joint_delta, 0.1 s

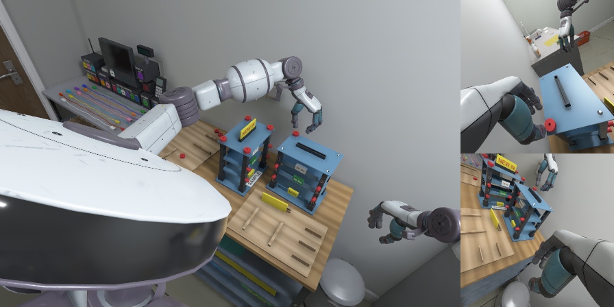R joints 119 59 -111 101 99 -40 -10, 732 -244 197, 1 0 -100, 67 74 1, 31, tips 22 32 153, 33 84 154, 9 83 154. L joints 102 33 -70 57 104 -75 -48, 902 194 290, 0 -1 -100, -36 93 -1, 34, tips 21 -30 153, 34 -85 154, 9 -85 154. Torso joints 513. Base. Camera 68 -180 890, 54 51 -67, 72 -69 5

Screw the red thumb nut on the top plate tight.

R500500500501499500501499t500500500i500500500m500500500 L498515495531479528562499t500500500i500500500m500500500 B500500500
